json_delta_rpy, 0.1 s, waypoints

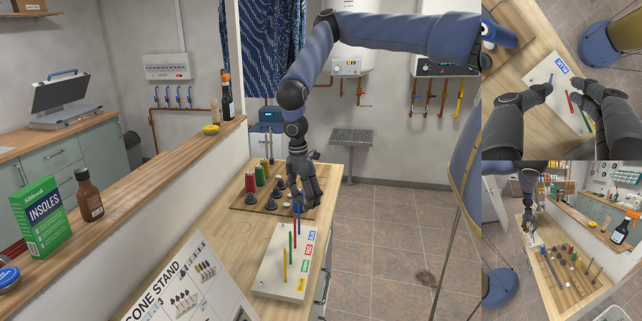R 554 -178 1024, -9 -1 -100, -76 65 6, 31, tips 0 -28 177, 15 26 178, -15 26 178. Base. Camera 376 784 1600, 35 -85 -39, -94 -35 -7

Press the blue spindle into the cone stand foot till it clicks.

{"arm": {"position": {"x": 3.7, "y": -1.4, "z": 4.4}, "rotation": {"roll": 0.6, "pitch": 0.9, "yaw": 0.1}, "grip": 0.25, "thumb": {"thumb_x": 0.0, "thumb_y": -7.0, "thumb_z": 2.0}, "index": {"index_x": 0.0, "index_y": 0.1, "index_z": -0.1}, "middle": {"middle_x": 0.0, "middle_y": 0.1, "middle_z": -0.1}}, "base": {"forward": 0.0, "left": 0.1, "turn_left": 0.0}}
